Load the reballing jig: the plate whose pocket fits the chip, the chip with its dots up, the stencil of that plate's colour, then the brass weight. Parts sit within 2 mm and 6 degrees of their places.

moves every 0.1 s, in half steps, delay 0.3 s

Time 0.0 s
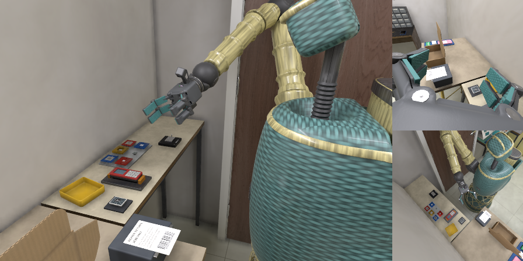C523 R474562415443536426429525567112e584489533

hold
B497500503
B489500510
B478500520
R503498496 B467499530
R503498496 B457498540
B449498547
B442497551
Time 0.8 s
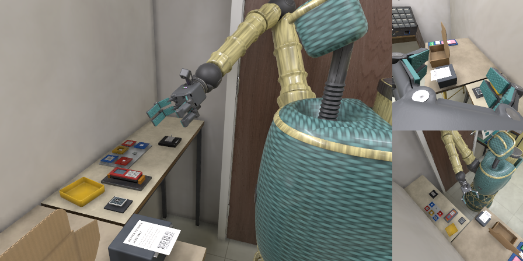C523 R480562409446536424427525564112e585489532

B437497557
R501500497 B433496559
B432496560
B433496559
B436497556
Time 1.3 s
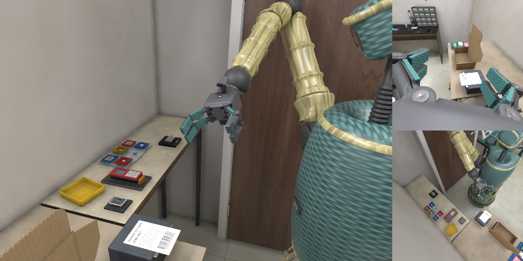C523 R509562382461536415416525549112e588489523

B440497552
B447497547
R500500500 B455498540
B465499530
B476499521
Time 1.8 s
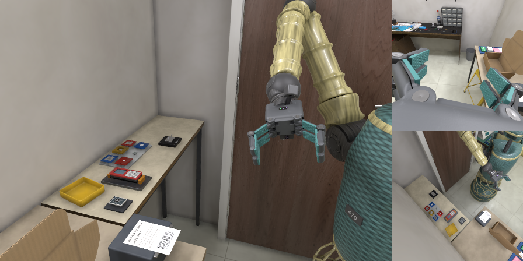C523 R551562357482536408407524528112e597488511

R496500502 B487499512
hold
hold
hold
hold
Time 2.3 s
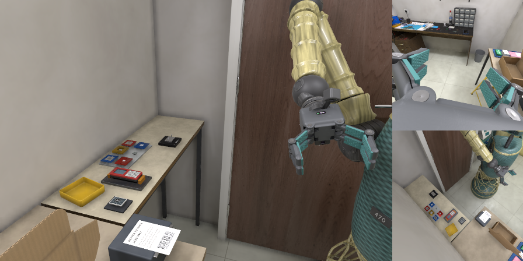C523 R564562353488536407406524522112e600489510

hold
hold
B500500500
R494500501500502500500
R477504503501506497500
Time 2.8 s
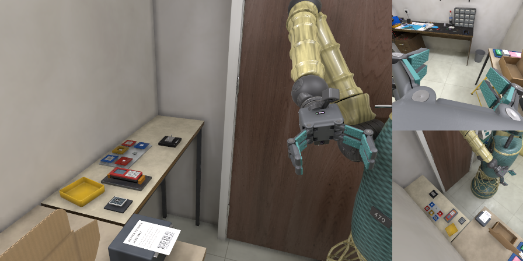C523 R564562353488536407406525522112e600489510

R450510508502510495500
R421518513504516494500
R396524524504522491500
R376530534506528490500
R354542553507534487500
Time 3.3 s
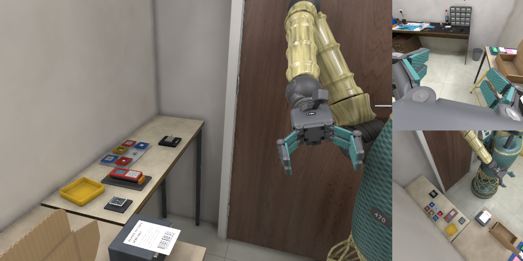C523 R554564355483537409408527529112e598489509

R336552571510538488500
R325558592511542487500
R319564616514546488500
R318568641515548490500
R323568663518550491500
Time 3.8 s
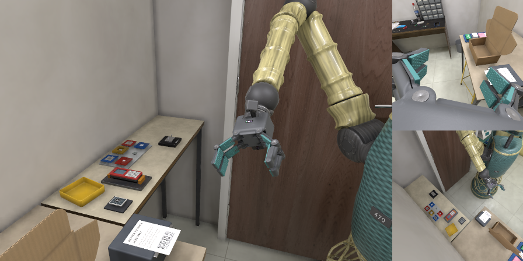C523 R519574367464545418422534553112e593489505

R332566685519550493500
R347560705520550494500
R367548714522550495500
R388534720523548497500
R408522718524546499500
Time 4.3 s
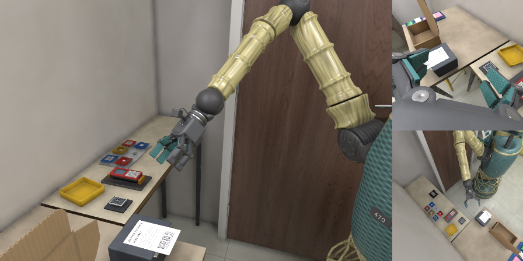C523 R472593409440559446455530584112e586490500

R425510712523542502500
R441496697521538502500
R458486677520534503500
R471480654519530502500
R481478625517524502500
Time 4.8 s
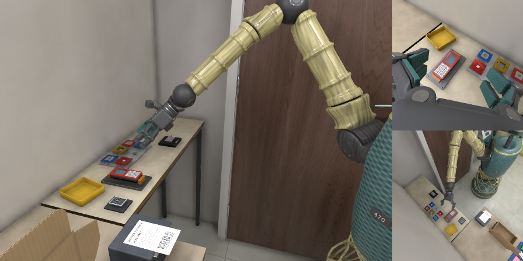C523 R445600471427567488495513599112e581488491

R489480596513518503500
R493484564510512502500
R497488533505508502500
R498492510503504501500
hold
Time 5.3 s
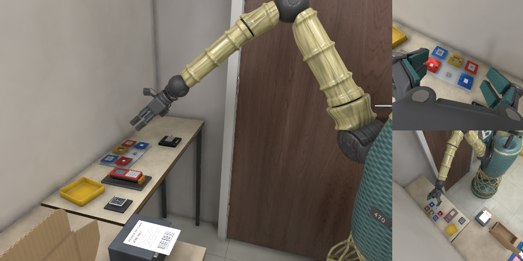C523 R440597501426567509513501599112e579487485

hold
hold
R498500505501502502467
R498502514501504502500
R497512524501508502500
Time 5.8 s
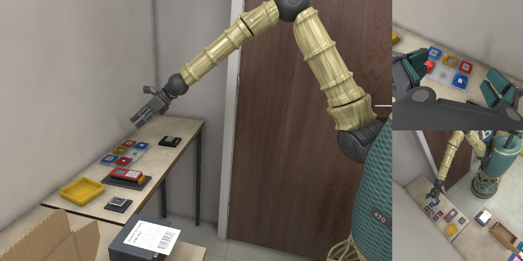C523 R440596503426566511515500599112e578487482

R496524536501512502500
R494544532501514502500e436520407
R497558524502512504500e424532395
R498558519502510504500e427538402
R498548514501508502500e441538425
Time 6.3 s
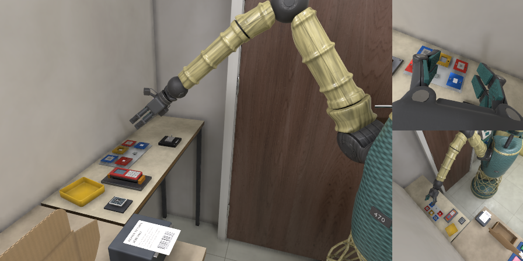C523 R439600509426565516522500598079e572487473

R499532512501506502500e461530450
R501520506
R501508502
hold
hold
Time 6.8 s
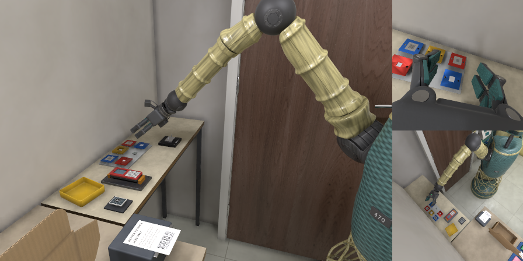C523 R438612514426563522529500596079e557496453

hold
R500504500500502500484
R500510500
R497520499
R496528500
R494534501
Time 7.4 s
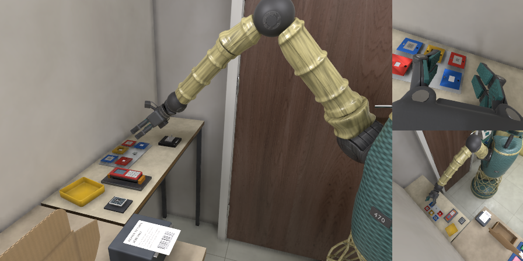C523 R438614514426563523530500595073e554498450

R496536502500502500500
R498534501
R499528498
R502520499
R502514499
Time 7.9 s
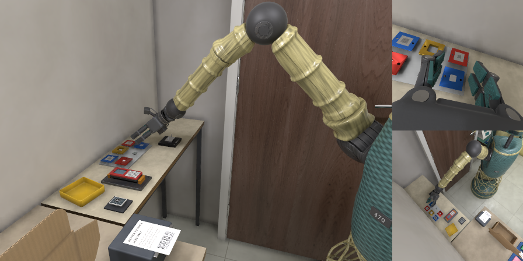C523 R437621514426563523530500595063e549503447

hold
hold
hold
R500498500500500500487
hold
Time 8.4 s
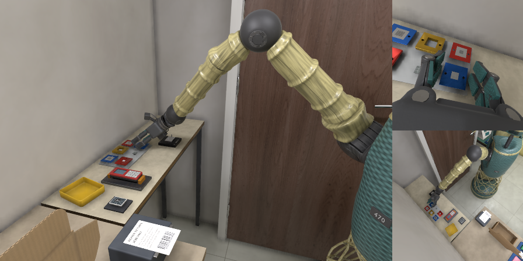C523 R436626514426563523531500595063e545507444

hold
R502500499
R502496499
R502486499500500500494
R503470501
R508452503
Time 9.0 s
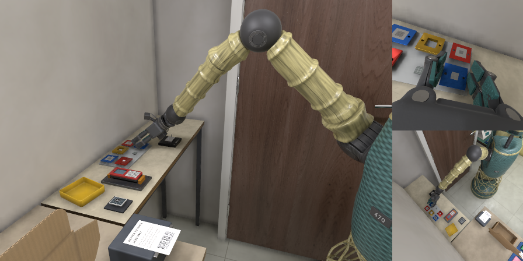C523 R436626514426563523531500595056e545507444

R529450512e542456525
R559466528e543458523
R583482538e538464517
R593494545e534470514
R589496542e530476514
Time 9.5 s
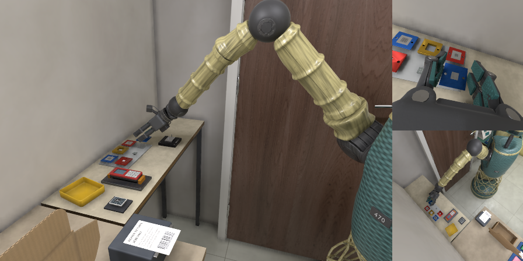C523 R441617516426563524531500595056e551501447

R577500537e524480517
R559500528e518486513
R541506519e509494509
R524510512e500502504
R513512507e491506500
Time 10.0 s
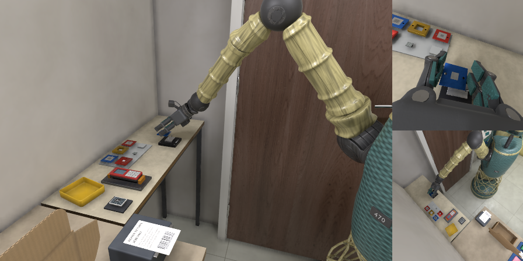C523 R464616528426563523530501595055e561492452

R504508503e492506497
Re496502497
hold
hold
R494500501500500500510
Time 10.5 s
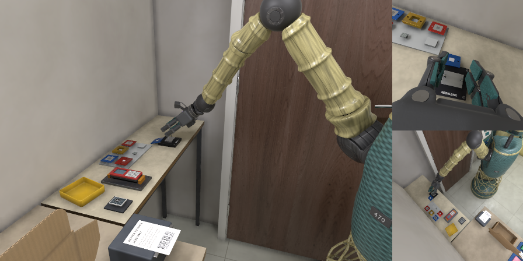C523 R468619530426563523531500595050e560493452

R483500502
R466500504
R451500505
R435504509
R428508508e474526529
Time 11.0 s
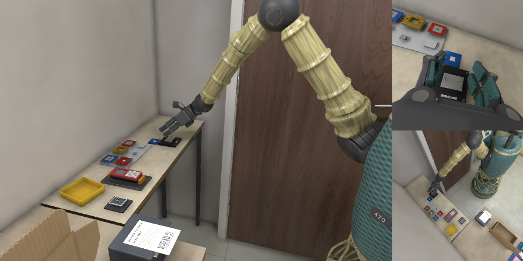C523 R465618530426563523530500595060e559494453

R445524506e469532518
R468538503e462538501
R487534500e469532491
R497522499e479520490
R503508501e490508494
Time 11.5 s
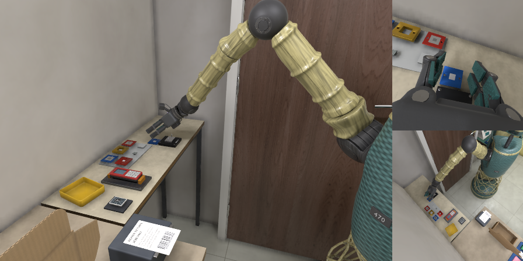C523 R449624532426564523531500595060e551502458

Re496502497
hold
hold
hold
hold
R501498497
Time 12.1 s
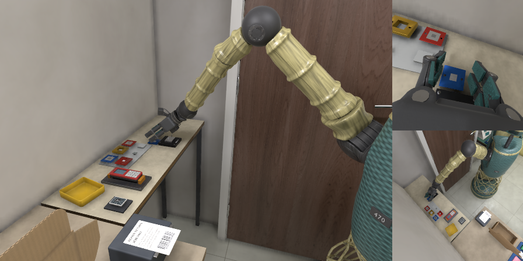C523 R449627532426563523531500595060e548504457

R501496497
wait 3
R500502500
R502506499
R502510499
R499512498
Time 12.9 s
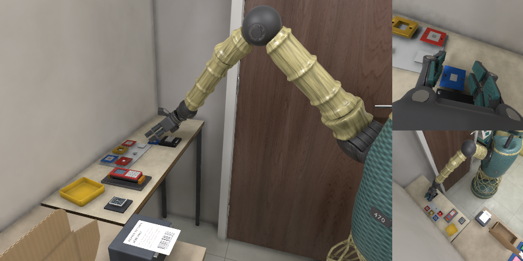C523 R449626532426563523531500595060e549504457

R499510498
R502508499
hold
hold
hold
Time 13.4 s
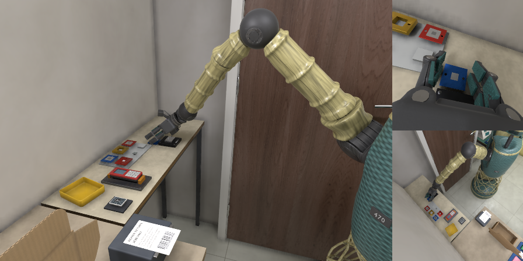C523 R448629532426563523531500595060e547506456

R499498498502498499490
hold
R500500500500500500500
hold
hold
hold
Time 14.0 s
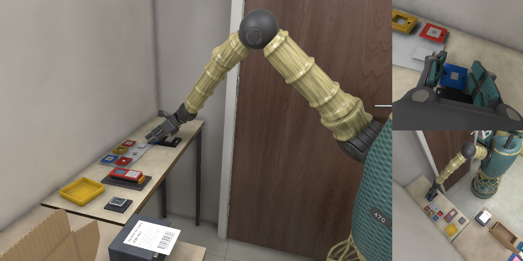C523 R449630532426563523530500595056e546507456

R502492499
R502480499
R502460499e530472514
R507446496e542460517
R529442494e551452507
R554448492e553450493
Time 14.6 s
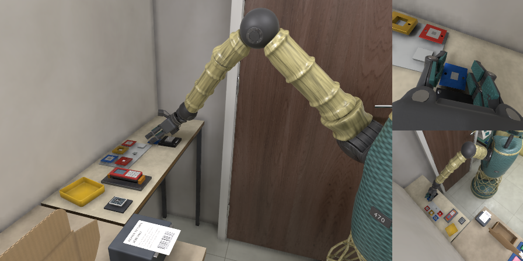C523 R449628532426563523530500595055e548505456

R570468491e543460483
R570488491e528472476
R555504494e512486480
R538508494e503494485
R521512498e495504491
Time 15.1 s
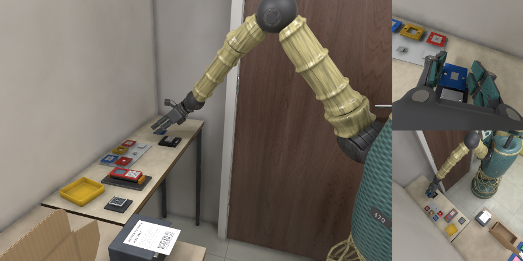C523 R461615530426563523530500595055e561493455

R510516497e490508494
R502510499e492506497
Re497502499
hold
hold
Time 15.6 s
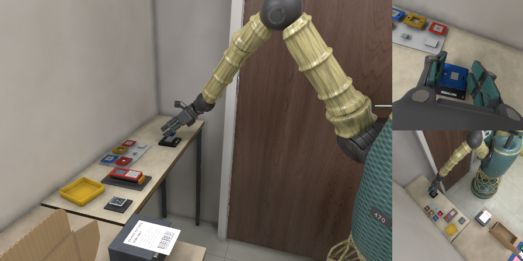C523 R468618529426563523530500595055e560493452

R499506498500502500500
R499512498
R501520497
R502522499
R501520497
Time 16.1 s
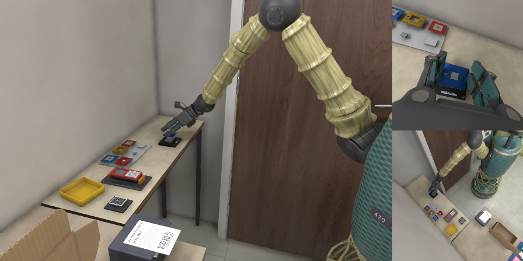C523 R468619530426563524531500595055e559494452

R499514498
hold
hold
hold
R502498499500500500510
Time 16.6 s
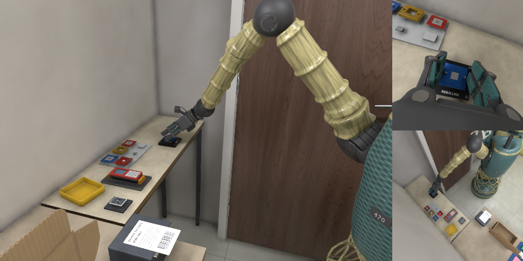C523 R468624529427563524531500595055e555497450

R502498499500500500508
hold
hold
R500496500e506494508
R499486498
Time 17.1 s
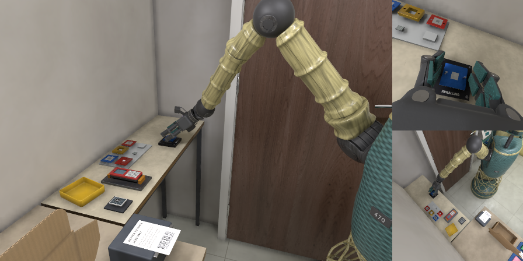C523 R468624529427563524531500595064e555498449

R495474496500500500469
R490462489
R486466487499508498500
R481464481497522499500
R474464471500532500500
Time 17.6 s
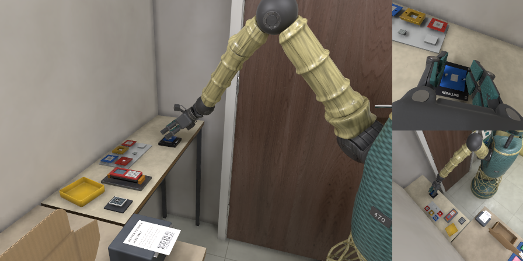C523 R468621530427564524531499595047e557495451

R472478458501536497500
R473496465498538496500
R483500484498524496500
R495510507497510499500
hold
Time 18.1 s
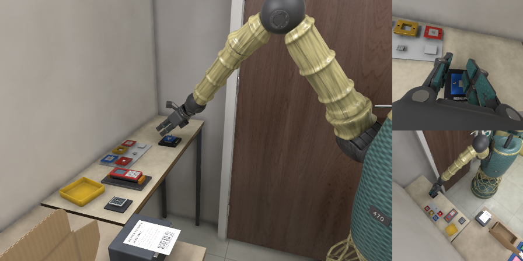C523 R462616523437567539552499585033e558495438

hold
R499496494500502500500
R496502497500506500500
R490504494500514500500
R485498483503520501500
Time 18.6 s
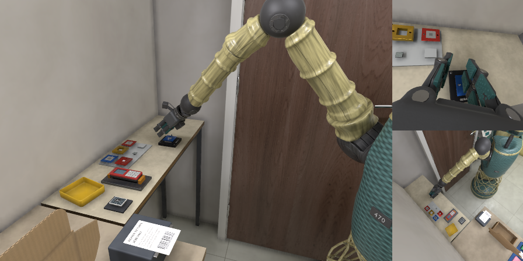C523 R460617523441568544560500580033e556497434

R482494478503526501500
R476498476503532501500
R473500473503536501500
R471500470504538500500
R471498470503538501500
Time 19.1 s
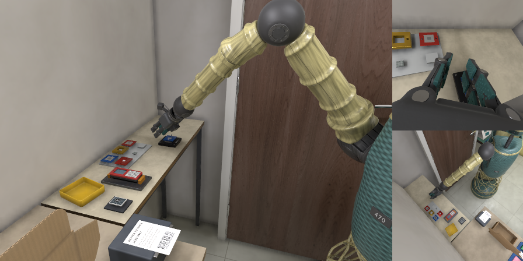C523 R457617520449567553572500569033e553501425

R471498470503538501500
R471500470503538501500
R471500470503538501500
R469498471503538501500
R472498472503538501500
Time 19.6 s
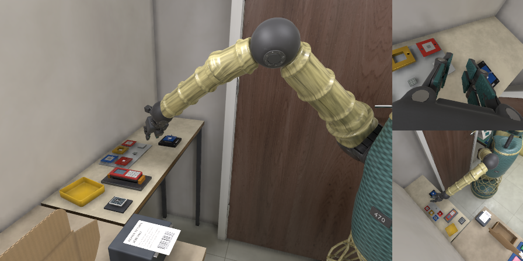C523 R449617511473566570593499537033e545516408

R471500470503538501500e465562484
R471500470503538501500e462564492
R471502470504538500500e462562506
R473500473503538501500e464558517
R478502480503536501500
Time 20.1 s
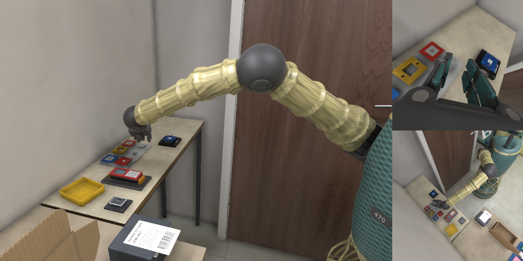C523 R441617504496565576600500505033e538527404

R486504485503532501500
R486514487502522499500
R486522485500512500500
R489526488
R495520494
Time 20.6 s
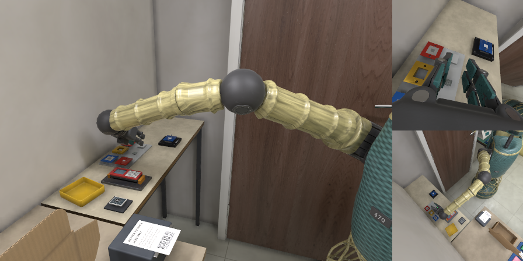C523 R435618498520563575596500473033e529543408

hold
R500502500
hold
hold
R500502500500502500492
